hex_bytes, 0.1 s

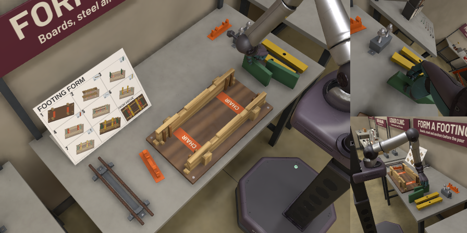R 341 1257 1068, 0 100 0, 75 0 66, 13, tips 15 34 123, 22 62 125, 4 61 125, -10 42 56, -22 42 51. Base. Camera 2154, -1 85 52, 100 1 0

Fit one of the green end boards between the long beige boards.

8427F67FD800800800FFF800800800800800800800800800800800800800800800800800800
